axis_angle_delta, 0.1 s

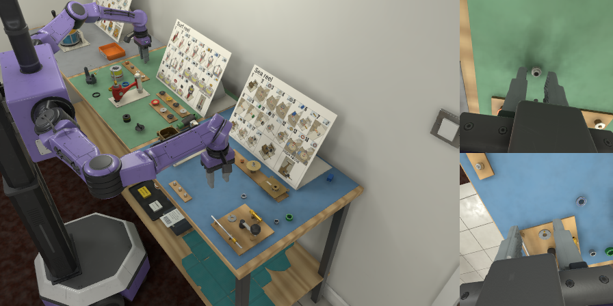R 477 -479 123, 0 1 -100, 100 6 0, 44. L 557 571 31, 0 0 -100, 18 -98 0, 26. Base. Camera 105 -1289 1043, 34 66 -67, 89 -45 0

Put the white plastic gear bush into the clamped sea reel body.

right position: 0.7 -5.6 -4.5; rotation: -0.43 -0.16 -0.89 1.1
left position: 0.0 0.0 0.0
base: 0.0 0.0 0.0
